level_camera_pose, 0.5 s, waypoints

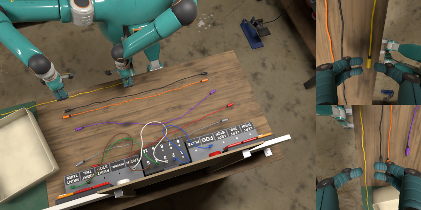R -408 996 439, 0 100 1, 29 0 -96, 22, tips 0 -20 129, 12 19 131, -12 19 130. L -141 1075 536, 0 100 0, -31 0 95, 22, tips 0 20 130, 12 -19 131, -12 -19 130. Base. Camera 1110, 1 94 35, 100 -1 0
R398749360500600501529500404022t500500500i500500500m500500500 L465769384500600500469500595022t500500500i500500500m500500500 B500500500

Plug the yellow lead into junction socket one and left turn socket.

R398750360500600501529501404022 L465770384500600500469500595022i500499500m500501500
